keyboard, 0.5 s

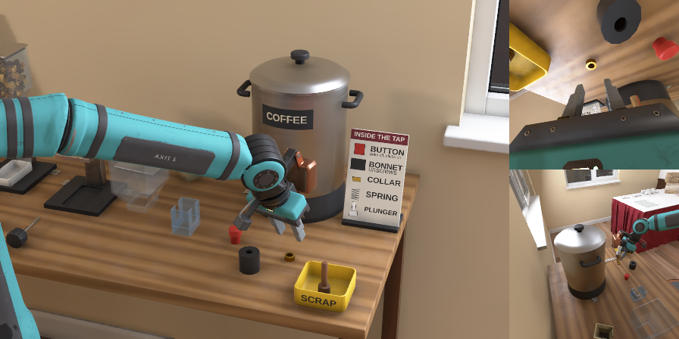R 57 864 1411, 27 89 37, -81 0 59, 37. Base. Camera 1731, -1 46 89, 100 2 0

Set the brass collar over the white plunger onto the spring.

> f10
